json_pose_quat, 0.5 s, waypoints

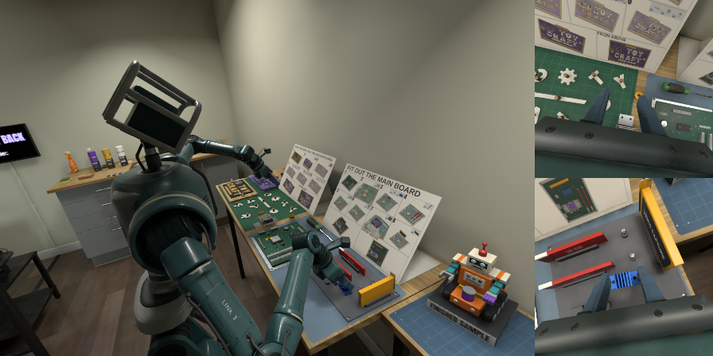R 476 -234 48, 56 -6 -83, -11 -99 0, 44. L 491 322 186, 57 1 -82, 1 -100 0, 44. Base. Camera 110 -732 643, 29 89 -36, 92 -36 -13
{"right": {"position": [0.476, -0.234, 0.048], "rotation": [0.014, 0.954, -0.053, 0.293], "gripper": 0.044}, "left": {"position": [0.491, 0.322, 0.186], "rotation": [0.004, -0.954, -0.005, -0.299], "gripper": 0.044}, "base": [0.000, 0.000, 0.000]}

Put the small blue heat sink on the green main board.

{"right": {"position": [0.476, -0.234, 0.032], "rotation": [0.016, 0.956, -0.048, 0.289]}, "left": {"position": [0.492, 0.321, 0.186], "rotation": [0.004, -0.954, -0.004, -0.299]}, "base": [-0.001, 0.000, 0.000]}
